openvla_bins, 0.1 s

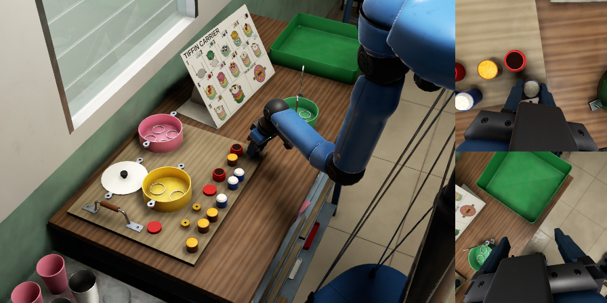R 510 -450 1916, -13 39 91, 95 -21 23, 94. L 92 -7 1817, -24 52 82, 72 -47 51, 35. Base. Camera 2122, 0 -73 -68

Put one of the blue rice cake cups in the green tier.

128 128 128 128 128 128 255 128 124 124 128 128 128 84 128 128 128
